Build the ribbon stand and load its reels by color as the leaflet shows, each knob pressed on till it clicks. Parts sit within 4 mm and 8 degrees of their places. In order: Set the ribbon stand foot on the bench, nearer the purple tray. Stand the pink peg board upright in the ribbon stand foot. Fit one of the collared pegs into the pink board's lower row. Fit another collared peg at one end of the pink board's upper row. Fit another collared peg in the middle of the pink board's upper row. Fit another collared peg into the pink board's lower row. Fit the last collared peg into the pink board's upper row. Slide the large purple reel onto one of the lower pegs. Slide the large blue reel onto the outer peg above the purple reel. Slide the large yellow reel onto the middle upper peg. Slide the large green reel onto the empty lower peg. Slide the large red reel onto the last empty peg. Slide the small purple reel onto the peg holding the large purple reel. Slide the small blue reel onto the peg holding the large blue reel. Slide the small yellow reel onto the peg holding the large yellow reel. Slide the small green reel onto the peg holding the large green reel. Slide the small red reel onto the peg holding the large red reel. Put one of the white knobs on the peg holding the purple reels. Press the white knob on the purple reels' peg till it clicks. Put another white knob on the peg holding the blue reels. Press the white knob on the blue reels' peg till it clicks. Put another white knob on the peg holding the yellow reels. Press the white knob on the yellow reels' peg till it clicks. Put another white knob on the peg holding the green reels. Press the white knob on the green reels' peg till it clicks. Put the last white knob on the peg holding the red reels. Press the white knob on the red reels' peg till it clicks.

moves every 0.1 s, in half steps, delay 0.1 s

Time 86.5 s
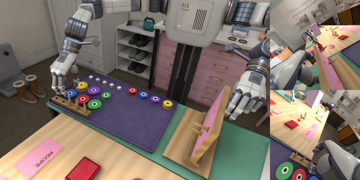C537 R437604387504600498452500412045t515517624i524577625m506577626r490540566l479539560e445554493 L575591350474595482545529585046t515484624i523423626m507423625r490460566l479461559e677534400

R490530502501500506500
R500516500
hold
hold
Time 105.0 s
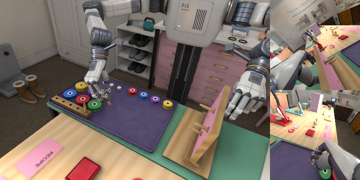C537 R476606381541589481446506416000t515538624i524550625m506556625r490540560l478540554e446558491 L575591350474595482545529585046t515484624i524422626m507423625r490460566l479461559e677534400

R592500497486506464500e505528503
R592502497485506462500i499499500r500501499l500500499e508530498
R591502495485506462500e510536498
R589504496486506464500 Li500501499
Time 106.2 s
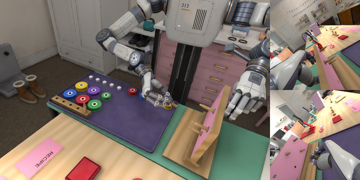C537 R535605377584528453447523419000t515539624i523551625m506556625r490542558l478541553e462594489 L575591350474595482545529585046t515484624i524423625m507423625r490460566l479461559e677534400

R585516478491504479500e587576484
R574520473495504489500e577556478
R555520473
R537518481 Li500500501
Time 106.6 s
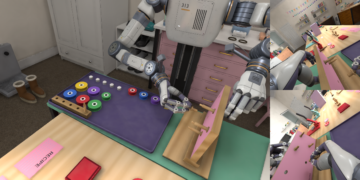C537 R552608372585514449448526419000t515539624i523551625m506556625r490542558l479541552e478609486 L575591350474595482545529585046t515484624i524423625m507423625r490460566l479461559e677534400

R518508490500500500500
hold
R500500500 Li499500500
hold
hold
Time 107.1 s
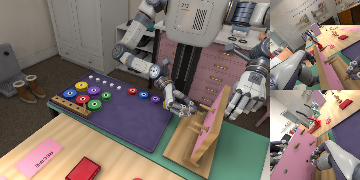C537 R556610370585514449448526419000t515539624i523551625m506556625r490542558l479541552e484612483 L575591350474595482545529585046t515484624i524423626m507423625r490460566l479461559e677534400

hold
hold
R506500499498504500500t499504499m500497498r500500501l500500501
R510498498498508500500t499503499i500499499
R514498499498510500500m500497499r500499502 Li501500499
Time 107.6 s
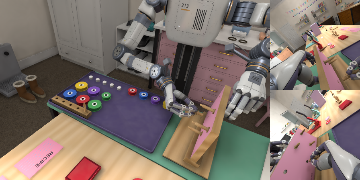C537 R557610370584514448446526420000t515538624i523551625m506557625r490542558l479541553e485612483 L575591350474595482545529585046t515484624i523423626m507423625r490460566l479461559e677534400

R512498497498510500500t500503499l500500501
R510500498
R507500496i500500501r500500501 Li501500500
R505500497
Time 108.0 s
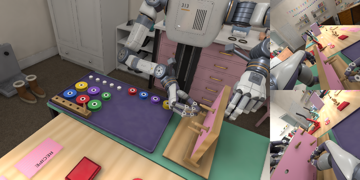C537 R559609370581513443442525422000t514538624i524550625m506557625r490541560l478541554e491617484 L575591350474595482545529585046t515484624i524423625m507423625r490460566l479461559e677534400

R505500497
hold
R502500500
hold
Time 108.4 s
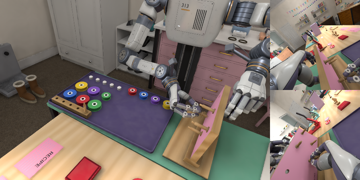C537 R560610369581513443442525422001t515538624i524551626m506557625r490541560l478541554e493617484 L575591350474595482545529585046t515484624i524423625m507423625r490460566l479461559e677534400

Li500500501
hold
hold
Li499500500
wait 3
R500502498500498502500
R501502498
R503500497
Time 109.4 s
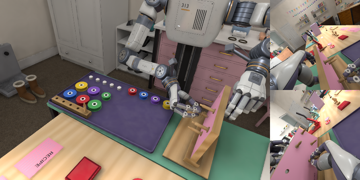C537 R560610369581514444442524422001t515538624i524551626m506557625r490541560l478541554e492617484 L575591350474595482545529585046t515484624i523423626m507423625r490460566l479461559e677534400

R505500497502498500500 Li501501499
R505502497
R503502497500500500500
R505502497
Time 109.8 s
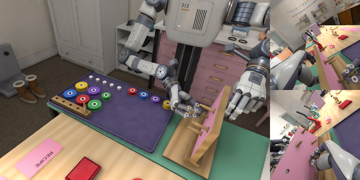C537 R560610368582514445443525422001t515538624i524551626m506557625r490541560l478541554e492616482 L575591350474595482545529585046t515484624i524424625m507423625r490460566l479461559e677534400

R505500497
Li500499500
hold
Li500499501
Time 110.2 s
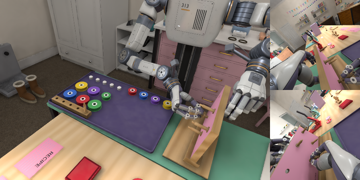C537 R561610368582514444443525422001t515538624i524551626m506557625r490541560l478541554e493616482 L575591350474595482545529585046t515484624i524423625m507423625r490460566l479461559e677534400

hold
R502500500
R505500497
R507502496
R509502496
R509502494t501503500i499499499l501500501
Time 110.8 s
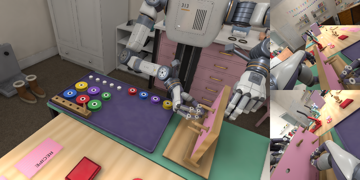C537 R563610367582514444443525422001t515538624i524551626m506557625r490541560l478541554e494617481 L575591350474595482545529585046t515484624i524423626m507423625r490460566l479461559e677534400

R509502494
R509500494
hold
R502500500
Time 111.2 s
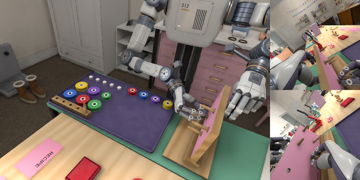C537 R564611366582514444443525422001t515538625i523551625m506556625r490542560l479541555e496617480 L575591350474595482545529585046t515484624i524423626m507423625r490460566l479461559e677534400

hold
Li500500499
Rt500503499m500498499
Rt500501500i500499500m500499500
R500500500t500499500i500501500m500501500
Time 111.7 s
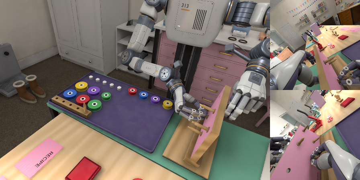C537 R564611366582514444443525422001t515538625i523551625m506556625r490542560l479541555e497617480 L575591350474595482545529585046t515484624i523423625m507423625r490460566l479461559e677534400

Rt500496500i500503500m500503500
Rt500495500i500506500m500505500
Rt500484499i501521500m500517499r500500502l500500502
Rt500481499i500522499m500521499r500498503 Li501499501
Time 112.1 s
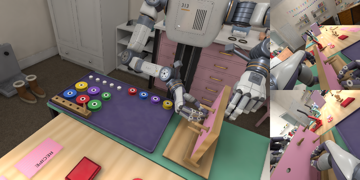C537 R565611366582514444443525422009t515534625i523555625m506560625r490542560l479541555e497617480 L575591350474595482545529585046t515484624i523423625m507423625r490460566l479461559e677534400

Ri500519500m500514500r500498503
Rt500492500r500499503l500500502
Rt500498500i500503500
hold
